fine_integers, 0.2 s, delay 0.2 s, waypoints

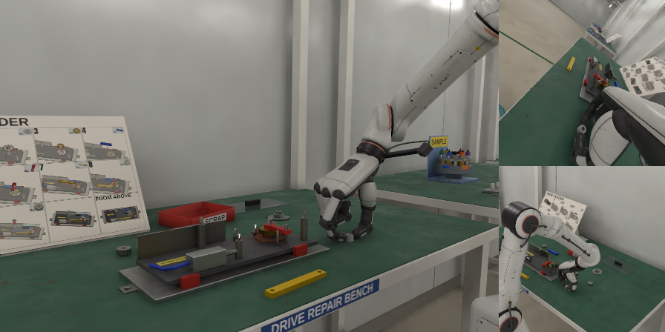R 442 245 -4, 0 0 -100, -16 99 0, 10, tips 24 43 153, 26 84 155, 9 63 90, -14 61 80, -31 59 73. Camera -282 726 259, 94 -33 -12, -33 -94 0
44166,24544,-401,2500,-31281,-67,961,2376,4302,15342,2553,8444,15468,927,6341,9037,-1410,6051,8005,-3107,5878,7260

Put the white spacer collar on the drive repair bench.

44142,24573,-201,2517,-31281,-58,2119,2473,3670,15470,2398,9661,15691,926,6154,10472,-1401,5854,9005,-3007,5578,8060
